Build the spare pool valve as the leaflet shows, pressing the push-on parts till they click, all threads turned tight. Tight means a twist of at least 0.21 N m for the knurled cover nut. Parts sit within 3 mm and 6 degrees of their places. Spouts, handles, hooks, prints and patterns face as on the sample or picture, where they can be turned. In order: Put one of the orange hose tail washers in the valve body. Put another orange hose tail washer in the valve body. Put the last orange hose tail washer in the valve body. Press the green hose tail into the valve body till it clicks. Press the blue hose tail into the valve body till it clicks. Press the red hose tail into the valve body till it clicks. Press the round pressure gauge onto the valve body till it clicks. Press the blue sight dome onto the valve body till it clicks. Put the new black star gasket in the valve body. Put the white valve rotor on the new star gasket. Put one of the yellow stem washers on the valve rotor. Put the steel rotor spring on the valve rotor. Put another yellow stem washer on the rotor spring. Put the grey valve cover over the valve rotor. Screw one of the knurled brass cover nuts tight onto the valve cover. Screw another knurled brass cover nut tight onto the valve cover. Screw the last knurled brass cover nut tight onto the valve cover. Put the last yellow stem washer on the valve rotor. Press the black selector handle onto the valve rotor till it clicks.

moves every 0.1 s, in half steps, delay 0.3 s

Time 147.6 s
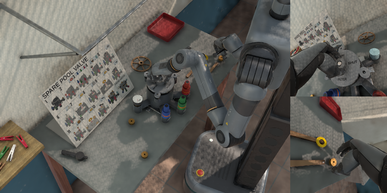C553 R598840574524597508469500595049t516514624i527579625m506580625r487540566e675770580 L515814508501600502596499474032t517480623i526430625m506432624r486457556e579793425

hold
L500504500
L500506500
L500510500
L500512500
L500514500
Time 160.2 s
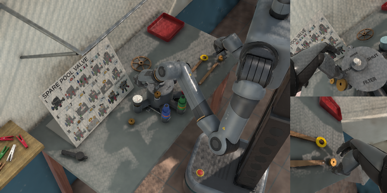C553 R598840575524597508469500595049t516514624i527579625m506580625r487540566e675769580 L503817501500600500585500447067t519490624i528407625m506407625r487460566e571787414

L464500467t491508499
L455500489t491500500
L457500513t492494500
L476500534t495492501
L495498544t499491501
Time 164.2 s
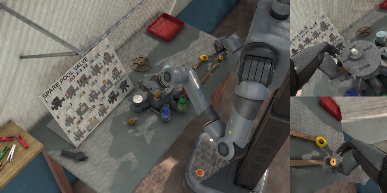C553 R599840574524597508469500595049t516514624i527579625m506580625r487540566e675769580 L507817494500600500585500447078t522501623i528407625m506407625r487460566e576786408

L506500496t500489500i499507500m500508500
L511500493t500499500i499511500m500512500
L511500493i499511500m500512500
L511500493i499511500m500512500
L513500493i500505500m500506500
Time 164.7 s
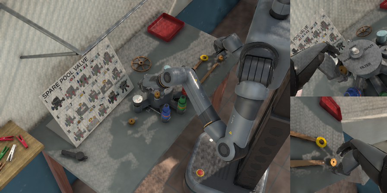C553 R598840574524597508469500595049t516514624i527579625m506580625r487540566e675769580 L507817493500600500585500447068t517497624i527412625m506412625r487460566e578785406

L513500493i500505500m500504500e507492486
L513498493t500495500i500502499m500501499
L511498491t500488501i500504499m500504499r500500498
L506500494t500495500i500502500m500501500r500500501
Lt500494500r500500501
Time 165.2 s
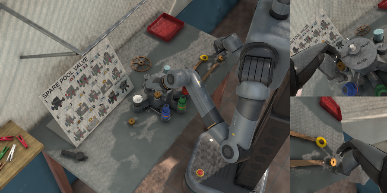C553 R598840574524597508469500595049t516514624i527579625m506580625r487540566e675769580 L510817491500600500585500447059t517500624i526424625m506425625r487460566e580784404

Lt500491499
Lt500488500
Lt500493499i500503499m500503499r500500499
Lt500499500i500499500m500499500r500499500
Lt500495500i500502500m500502500r500499500
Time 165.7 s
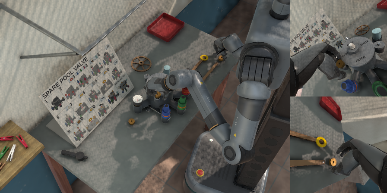C553 R598840574524597508469500595049t516514624i527579625m506580625r487540566e675769580 L512817490500600500585500447045t517489624i526427625m506427625r487460567e581783403

Lt500490500i499507500m500507500r500500501
Lt500488500i499511500m500512500r500501500
Lt500489500i499510500m500510500
Lt501492498i500502499m500501499r500500499
Lt503475491i499510496m500506495r500500497
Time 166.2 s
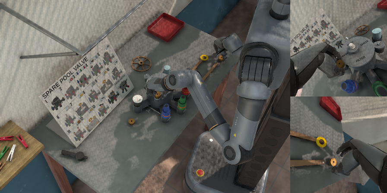C553 R598840574524597508469500595049t516514624i527579625m506580625r487540566e675769580 L512817490500600500585500447031t517478623i526430624m506430624r487459567e581783403

Lt505461481i499518492m500514491
Lt505460480i498520492m500515492r500500497
L498498502500502500500t506459480i498524491m500517493r500500497
L498498502500508500500r500500497
L498498502500518500500r500500497
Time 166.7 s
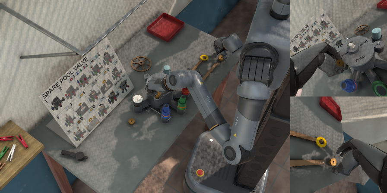C553 R598840574524597508469500595049t516514624i527579625m506580625r487540566e675769580 L512817490500600500585500447019t516471623i525434624m506438622r487460564e581783403

L500500502500542500500m500517492r500500497
L500500502500566500500
L500500502500576500500t509459479r500499498
L502502502502576500500t508461482i498522492m500515493r500499498
L502502500502576500500t507460481i498523491
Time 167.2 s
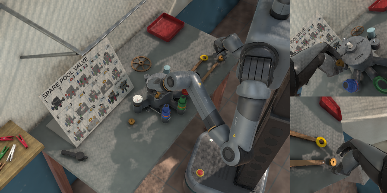C553 R598840574524597508469500595049t516514624i527579625m506580625r487540566e675769580 L512817490500600500575500434018t515472623i525435624m506439623r487460560e577780399

L504502500500574498500t505458479i498524490m500515492r500499499
L506502502500568498500t503459479i498525490m500515493e440462504
L506500502500556498500r500498499
L506500500500534500500
hold
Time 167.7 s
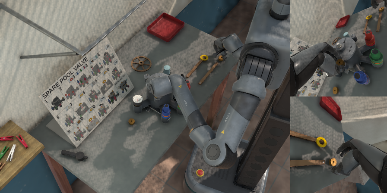C553 R598840574524597508469500595049t516514624i527579625m506580625r487540566e675769580 L511817490500600500514500401018t520471623i525433625m506440623r487459557e557762390

hold
Lt499460480m500514493
L508500501500508498500
L508502503498546498500
L508500505498578500500
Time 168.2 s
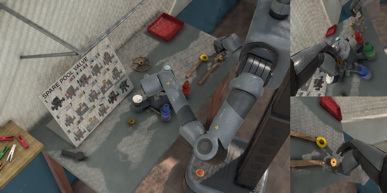C553 R598840574524597508469500595049t516514624i527579625m506580625r487540566e675769580 L511817490499600500487500401018t521471623i525433625m506440623r486457556e552759391

L508500503500560500500
L508500503500526498500
hold
Lt498460480
L508500501500508500500
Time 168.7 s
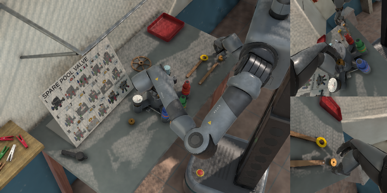C553 R598840574524597508469500595049t516514624i527579625m506580625r487540566e675769580 L511817491500600500451500413018t521471623i525433625m506440623r486457556e543758397

L508500501500534500500
L510500501498558500500
L510500501498546498500t497460480
L508500501
L508500501500508500500
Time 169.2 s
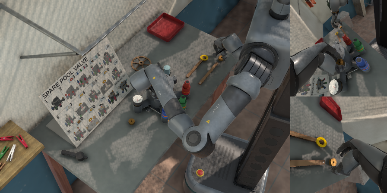C553 R598840574524597508469500595049t516514624i527579625m506580625r487540566e675769580 L511817491499600501442500419018t521471623i525433625m506440623r486457556e541759399

Lt496460480m500513494
hold
L508500501498508500500
L510502499498536500500
L510502499500560500500t495460480
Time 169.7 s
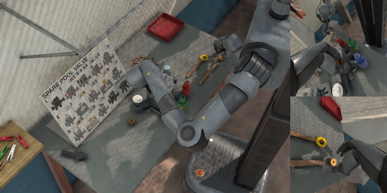C553 R598840574524597508469500595049t516514624i527579625m506580625r487540566e675769580 L511817491500600500427500432018t521471623i525433625m506440623r486457556e538759403

L508500501498546498500
hold
hold
L508502499500536502500
L508502499500564502500
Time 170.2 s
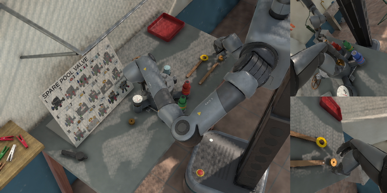C553 R598840575524597508469500595049t516514624i527579625m506580625r487540566e675769580 L511817491500600500411500455018t518471623i525434625m506439623r486457556e533759409

L508502499498550500500
hold
Lt508461482i497529488m500514494
Lt518471486i498524491m500513493
R500500496t500503500i500497500m500497500 Lt516477489i498520493m500513494
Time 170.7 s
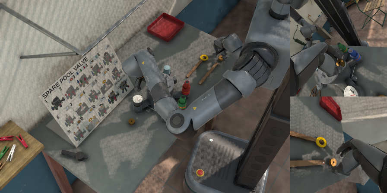C553 R598840575524597508469500595049t516514624i527579625m506580625r487540566e675769580 L512817492500600501401500484010t505465620i525435624m506443622r486457556e530759416

R496506496t500505500i500495500m500495500 L486498493t511489495i499509496m500508495r500501503
R496514494t500505500i500495500m500495500 L487496491t511510504i501494500m500494500r500501505
R498518494t500505500i500495500m500495500 Lt508526507i501484501m500485501r500503507
R500520494t500504500i500495500m500495500 L489496491t507532508i502483502m500486502r500501506
R500516494t500504500i500495500m500495500 L487498485t507536507i501488501r500501505
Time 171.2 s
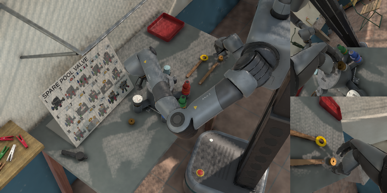C553 R599841574524597508469500595044t516516624i526577625m506577625r487540566e675770579 L514817492501600501401501486000t505451616i524443623m506442623r486457557e530759416

R496510494t500504500i499495500m500495500 Lt508538506i500496500r500500503
Rt500505500i499495500m500495500 Lt510540505m500499500
Rt500505500i499495500m500495500 Lt512541504i500501500
Rt500501500i499494500m500495500 Lt512520500
Ri500500499m500495500 Lt501492501
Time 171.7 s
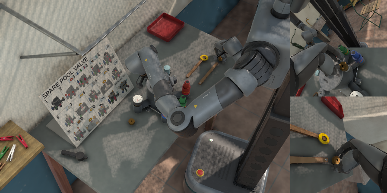C553 R599845574524597508469500595029t516523624i525568625m506568625r487540566e675771578 L514815493500600501401500487026t509468620i526425625m506426625r487459566e529758416

R506500504t501506499i500497499m500499499 L506498506t497483501
R506500502500502500500t502515496i500494498m500497498r500500498 Lt495484500
R502500500t502520495i499491498m500494497r500500497 L500500502
Rt501515496i499492498m500494498r500500497
Rr500500497 L498500498
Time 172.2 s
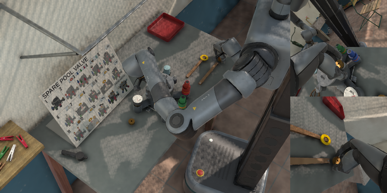C553 R598845573524597508469500595024t516524624i525565625m506564625r487540566e674771578 L512817491500600500401500485047t519489624i526426625m506426625r487459566e530759415

R500500500t501513497r500500497
R500500500r500500497 L502498498
R498500500500498500500
Rr500501497 L500500498
hold
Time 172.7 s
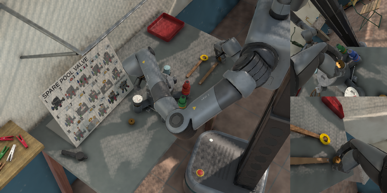C553 R599845574525597508470500595022t516527623i525566625m506564624r487540561e674771578 L512817491500600500401500485039t517481623i526426625m506426625r487459566e530759415

R500500500
Rr500501498
R502498500 L498490498500496500500t500505500i501494500m500494499
R500496500 L494472496500488500500
R498488498 L485466491500472500500m500496500
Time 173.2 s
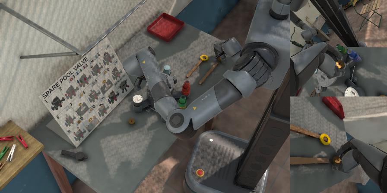C553 R598845573525597508469500595022t516527623i525566625m506564624r487542557e674771578 L513817491500600500401500485039t517481623i526426625m506426625r487459566e530759415

R496474496500498500500 L473474484500448500500i500499500
R481464483500490500500e489502511 L465482478500432498500
R456456463500476500500t502514496m500494497r500501500 L464488475500430498500
R439452448500466500500t502516495i499490497m500493497 L461494477500428500500
R434454443500462500500t502518495i499489497m500492497 L459500477500428500500
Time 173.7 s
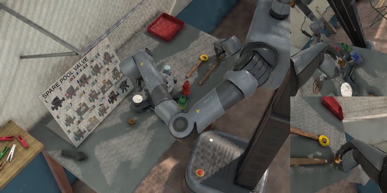C553 R597840572524597509466500594022t516527623i525566625m506564624r486542556e674771579 L507810488500600500413500451049t517486623i527421625m506420625r487459566e533756407

R432456443500460500500t502519495m500492497 L461504477500430500500
R432458441500460500500e437532506 L463508477500428502500
R432460441500460500500e432532503 L463516477500428502500
R432462441498460500500e432530499 L463524477502430500500
R432462439498460500500e430528495 L463536479502430500500
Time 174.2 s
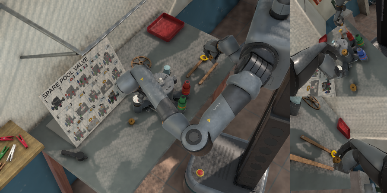C553 R579828557520596517435500576021t516527623i525565625m506564624r486543556e660779580 L496810481500600499464499407049t517486623i527421625m506420625r487459566e542753394

R430462439500460500500e426524493 L461550477500428500500
R430464441500460500500e424520493 L465570480500434500500
R430466441498460502500e424516493 L473590484500446502500
R430468439498460502500e422512491 L483596491500462502500
R430468439498460500500e423506489 L490586495500480502500
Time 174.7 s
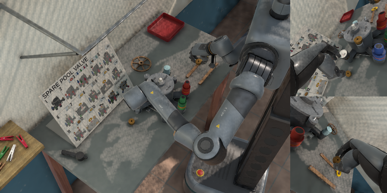C553 R559818541512596524411500546021t516527623i525566625m506564624r486543556e640787579 L486822475501600500529500404049t517486623i527421625m506420625r487459566e551756389

R430472439498458500500e423500489 L498562500498492502500
R428476439498458500500 L500528500
R437488448498464502500
R455504461498472502500 L500500500
R474512476500482502500 L502500502
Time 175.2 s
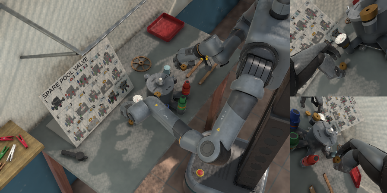C553 R539810524503596526400501509021t516527623i525566625m506564624r486543556e618788576 L483840473500600500547500412049t517486623i527421625m506421625r487459566e556766394

hold
R500502500498500500500t501516496i499490497m500493497
Rt501513497i499491498m500495498
R500500500
hold
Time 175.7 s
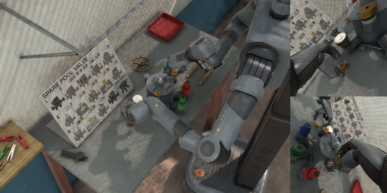C553 R532811518498596527400500495021t516527623i525566625m506564624r486543556e612788575 L483840474500600500547500412049t517486623i527421625m506421625r487459566e556766394

hold
L498500500
hold
hold
hold
R502500502496500502500
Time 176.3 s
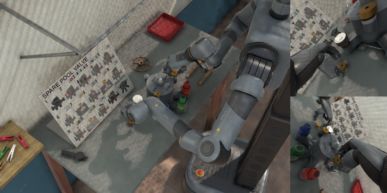C553 R532811518499597526400500495022t516526624i525565625m506564624r486543556e612788575 L483840474500600500547500412049t517486623i527421625m506420625r487459566e555766394

R504500504490500503500
R504500504486500503500
R504500504488500503500
R502504502
R500510500
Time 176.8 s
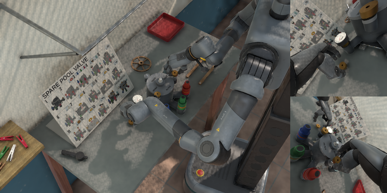C553 R533811518497598521400498495022t516526624i525565625m506564624r486543556e615788576 L483840474500600500547500412049t517486623i527421625m506421625r487459566e555766394

R500514500500500500500
R500514500
R500512500
R502508500
R500504500
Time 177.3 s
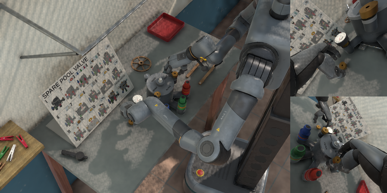C553 R533813519496598517400497495022t516526624i525565625m506564624r486543556e618788577 L483840473500600500547500412049t517486623i527421625m506420625r487459566e555766394

R500502500t501514496i499491497m500494498
Ri499492497m500495498
hold
R500500500500504500500t502513497
R498500500500524500500e492510477
R496502498500544500500
R494502498500556500500 L500500500
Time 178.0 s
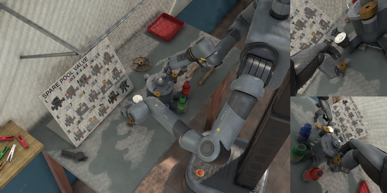C553 R533815519496598517400497496021t516527623i525565625m506564624r486543556e619788577 L483840474500600500547500412049t517486623i527421625m506421625r487459566e555766394

R494502500500562500500t503516496i499492498m500494498
R494502500500564500500t504518495i499491498m500493498
R494500500500560500500t504521494m500492497e478508434
R496500500500538500500i499491497
hold
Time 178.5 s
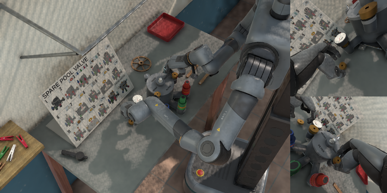C553 R533815519505599516411497546021t515526623i525564624m506564624r486543556e615793560 L483840474500600500547500412049t517486623i527421625m506421625r487459566e555766394

hold
R496502502500500502500t504515496i499493498m500494498
Rt501505499i500498499m500498499
R496502502498500500500t500499500i500501500m500501500
R494502502498500500500i500502500m500502500
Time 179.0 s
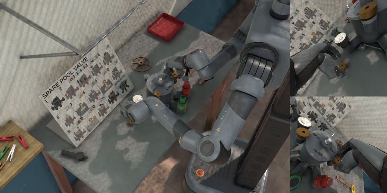C553 R533815519507599515420497560021t515526623i525564624m506564624r486543556e613793555 L483840474500600500547500412049t517486623i527421625m506421625r487459566e555766394

R494502504498500502500t500499500i500502500m500503500
R493502508496500504500t501499500i500503500m500503500
R493502512492500505500t501497499i501507500m500506500r500499502
R491502513490500505500t503493500i501512501m500511501r500499505
R487504515490500505500t503488500i501516501m500515501r500499505
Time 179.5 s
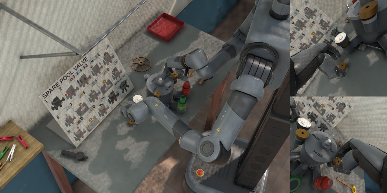C553 R532815519507599513420497560029t514521624i525566624m506566624r486543556e613793555 L483840474500600500547500412049t517486623i527421625m506421625r487459566e555766394

R487504515490500505500t503483499i502517500m500517500r500499505
R489504515490500505500t503482499i501515500m500516500r500499505
R491502511490498505500t501488499m500510500r500499504
R494500506t499499500r500499503
Rt499505501
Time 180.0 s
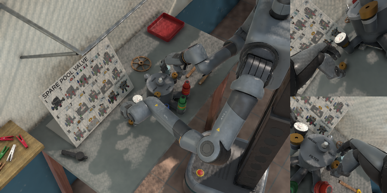C553 R528816523502600503420500561073t518499623i527589625m506588625r487541564e617794558 L483840474500600500547500412049t517486623i527421625m506420625r487459566e555766394

hold
hold
R482502497t500503500
R462502495t500504500
R458500505
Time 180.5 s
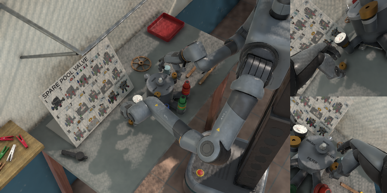C553 R528816523500600500420500560078t517498623i528593625m506593625r487540567e618794559 L483840474500600500547500412049t517486623i527421625m506421625r487459566e555766394

R462500521t500508501
R477500539t497509501
R499500546t496509501
R521502540t494506501e526500530
R537500523t494501500e532500526
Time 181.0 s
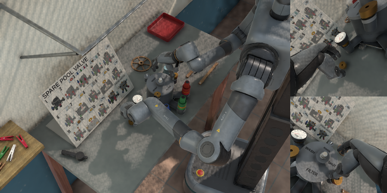C553 R519817525500600500420500560076t522500624i528593625m506593625r487540567e612793559 L483840473500600500547500412049t517486623i527421625m506421625r487459566e555766394

R540498501t497497500
R533500480500500500500t499495499
R516500465t501495500
R499500460t503494499
R480500465t506495500
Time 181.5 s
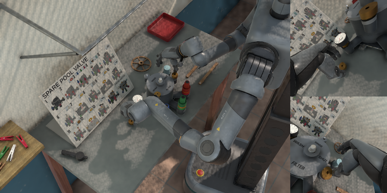C553 R526817530500600500420500560071t514506624i528593625m506593625r487540567e618793563 L483840474500600500547500412049t517486623i527421625m506421625r487459566e555766394

R464498473t509499500
R456498495t509504501 L498502498
R457498519t507508501
R475500538t502508501
R499500546t498507501
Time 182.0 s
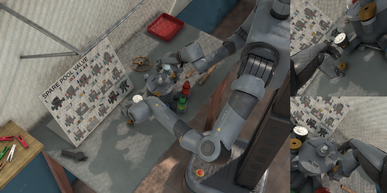C553 R522817522500600500420500560082t519494623i528593625m506593625r487540567e614793558 L483840473500600500547500412049t517486623i527421625m506421625r487459566e555766394

R521500538t495505501e524500528
R537502523t494502500 L502498502
R540502501t493498500
R537502481t494494499
R521502463t496490499
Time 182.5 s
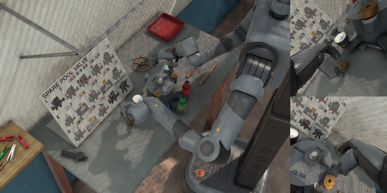C553 R522816531500600500420500561068t521508624i528593625m506593625r487540567e616793562 L483840474500600500547500412049t517486623i527421625m506421625r487459566e555766394

R501500456t499489499
R481498463t503490499 L500500496
R464498473t507495500
R456498495t508501501 L498502498
R459498519t507506501
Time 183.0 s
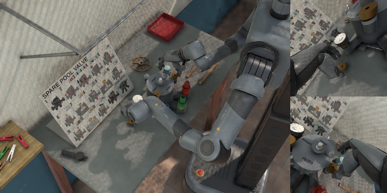C553 R527817525500600500420500560078t509498623i528593625m506593625r487540567e619793560 L483840474500600500547500411049t517486623i527421625m506420625r487459566e555766394

R475500538t503508501
R497500546t499509501e508498529
R521502540t495507501 L502498504
R536502529t494503500
R542502505t492498499
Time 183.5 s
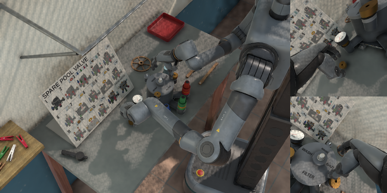C553 R519817526500600500420500560079t525497623i528593625m506593625r487540567e613793558 L483840473500600500547500412049t517486623i527421625m506420625r487459566e556766394

R537500481t493494499 L502498500
R521500461t495491499 L500500498
R501500454t498490499
R479500462t502492500
R464498475t506496501 L500500498
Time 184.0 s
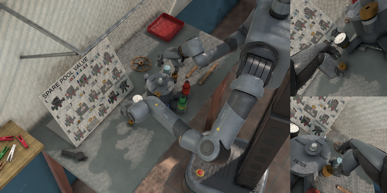C553 R528817528500600500420500560071t512505623i528593625m506593625r487540567e620793561 L483840474500600500547500411049t517486623i527421625m506421625r487459566e555766394

R458498499t508501501
R459500519t507506502
R475500536t503510502
R497500546t500511501e508496529
R519502541t495511501
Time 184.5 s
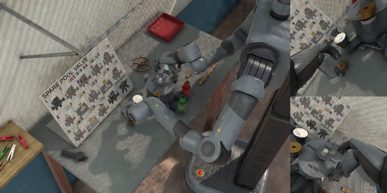C553 R520817523500600500420500560085t519491622i528593625m506593625r487540567e613793557 L483840473500600500547500412049t517486623i527421625m506421625r487459566e556766394

R536502533t490509500 L502498506
R543504509t489501500
R539502483t492496499
R525502462t495493499 L500500496
R509500453t499491499 L500500494
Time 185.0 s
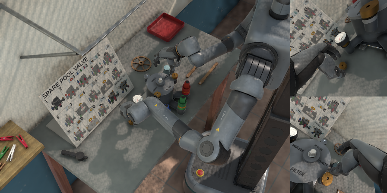C553 R523816531500600500421500561067t520509624i528593625m506593625r487540567e616793562 L483840474500600500547500412049t517486623i527421625m506420625r487459566e555766394

R498500466t502491500
Rt505495500
Rt505498501
Rt504501501 L500500500
R502498500t502505501i500499500m500497500 L500500502
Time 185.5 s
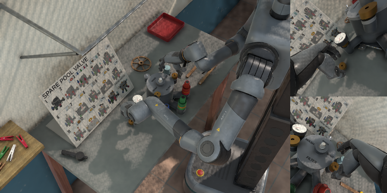C553 R528817523500600500420500560077t512499623i528593625m506593625r487540567e619794559 L483840474500600500547500412049t517486623i527421625m506421625r487459566e555766394

R506498496t501501500i499494499m500492500
R509500493i499490500m500488500 L500500500
R511500491i499490500m500488500
R511500489i499488500m500489500
R511500491i499490500m500495500
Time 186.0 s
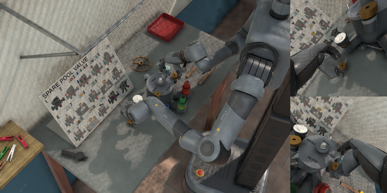C553 R529817522500600500420500560070t517499623i527587625m506585625r487540567e619794558 L483840474500600500547500412049t517486623i527421625m506421625r487459566e555766394

R511498491500494500500i500495500m500496500
R513500489500458500500t500505501e513492547
R513500489500418500500t500512501i500497499m500495499r500500498e520480592
R508500497500400500500t500505500i500499500m500499500r500500501e515468607
R504500500498398500500t500507499r500500501e503456608
